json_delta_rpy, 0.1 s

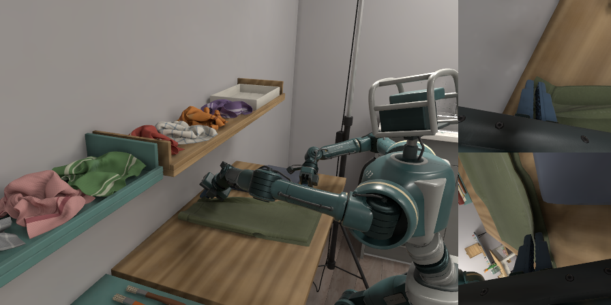R 399 -120 830, -13 76 -64, 11 -63 -77, 5. L 735 76 831, 71 -17 -68, -68 -39 -62, 6. Base. Camera -111 1175 1509, 52 -79 -33, -83 -55 1

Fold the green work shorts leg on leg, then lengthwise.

{"right": {"position": {"x": 0.4, "y": -0.6, "z": 0.4}, "grip": 0.12}, "left": {"position": {"x": 0.4, "y": -0.5, "z": 0.5}, "grip": 0.12}}
